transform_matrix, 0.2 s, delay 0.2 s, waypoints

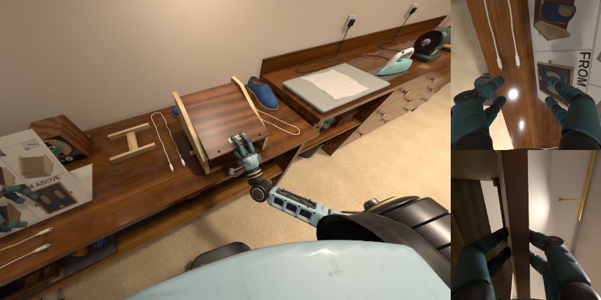R 481 -177 164, 86 16 49, -47 -11 87, 10, tips 18 -31 130, 19 -5 128, -19 -4 128, -19 -30 130. L 416 524 127, 0 0 -100, 100 4 0, 66, tips 19 41 131, 19 -41 131, -19 -42 131, -19 41 131. Base. Camera 125 -20 592, 58 -17 -80, -29 -96 0
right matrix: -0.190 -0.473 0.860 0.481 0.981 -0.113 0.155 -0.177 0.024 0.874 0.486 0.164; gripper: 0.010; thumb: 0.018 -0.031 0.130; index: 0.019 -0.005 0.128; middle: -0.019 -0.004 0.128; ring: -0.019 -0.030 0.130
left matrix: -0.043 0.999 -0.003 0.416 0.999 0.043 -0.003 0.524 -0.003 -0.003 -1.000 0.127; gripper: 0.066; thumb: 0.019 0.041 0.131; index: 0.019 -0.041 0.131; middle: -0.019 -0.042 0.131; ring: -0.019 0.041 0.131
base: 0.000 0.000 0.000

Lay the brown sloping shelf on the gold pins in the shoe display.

right matrix: -0.189 -0.427 0.884 0.488 0.982 -0.106 0.159 -0.173 0.026 0.898 0.439 0.139; gripper: 0.000; thumb: 0.018 -0.005 0.123; index: 0.019 -0.042 0.070; middle: -0.019 -0.042 0.069; ring: -0.019 0.013 0.112
left matrix: -0.035 0.999 -0.003 0.415 0.999 0.035 -0.006 0.523 -0.006 -0.003 -1.000 0.129; ring: -0.019 0.040 0.131
base: 0.000 0.000 -0.001
